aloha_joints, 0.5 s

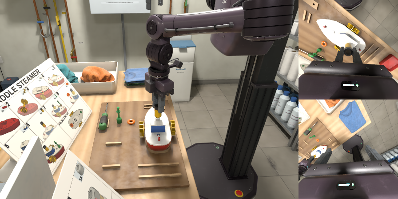R joints 163 29 -129 111 -74 58 -170, 396 -151 437, 0 0 -100, -53 -85 0, 110. L joints 115 62 -122 116 -76 6 -10, 420 289 163, 0 0 -100, -48 88 0, 26. Torso joints 756. Base. Camera 498 950 615, -6 -84 -53, -100 7 0
[2.013, 1.079, -2.137, 2.020, -1.330, 0.110, -0.175, 0.23, 2.848, 0.501, -2.255, 1.946, -1.291, 1.006, -2.961, 1.00, 0.756, 0.000, 0.000, 0.000]

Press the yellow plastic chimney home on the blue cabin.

[1.992, 1.075, -2.143, 2.010, -1.311, 0.094, -0.181, 0.00, 2.848, 0.501, -2.255, 1.946, -1.291, 1.006, -2.961, 1.00, 0.756, 0.000, 0.000, 0.000]
